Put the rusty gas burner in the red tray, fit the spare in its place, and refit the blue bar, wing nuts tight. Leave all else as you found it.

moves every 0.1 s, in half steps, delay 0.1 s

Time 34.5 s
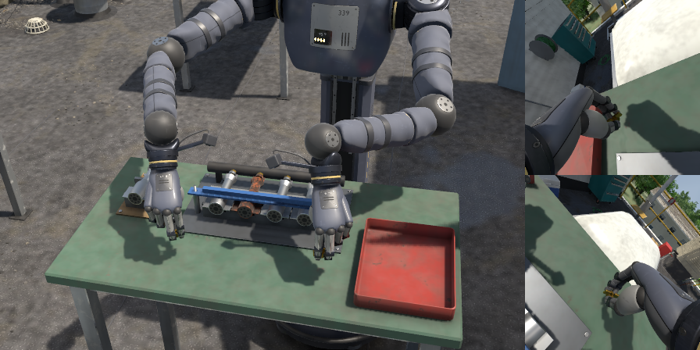C536 R449715499500600501508501400005t515537624i524555626m507558625r490542556l478541551e440658602 L525715480500600501492499600004t515461624i525441626m506443625r490457555l478458551e591673550

R497546490 L497546490
R500528500 L498528500
R500512502 L500512502
hold
hold
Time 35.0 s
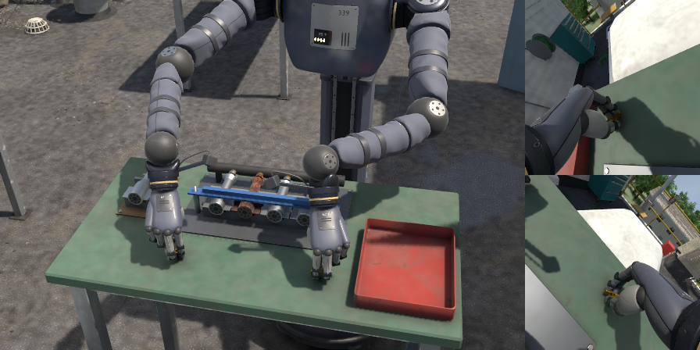C536 R449722498500600500507500400005t515537624i524555626m507558625r490542556l478541551e443662600 L525722479500600500492500600004t515461624i525441626m506443625r490457555l478458551e589676551

Li497511496
hold
Rt501507498i499497499m499496498 Lt501493498i499506498m500502499
R500500500t500499500i500499500m500499500 Lt500499500i501500500m500500501
Rt500499500i500502500m500502500 L500498500t500501500i500498500m500498500
R500498500t500498500i500503500m501503500 Lt500502500i500497500m500497500
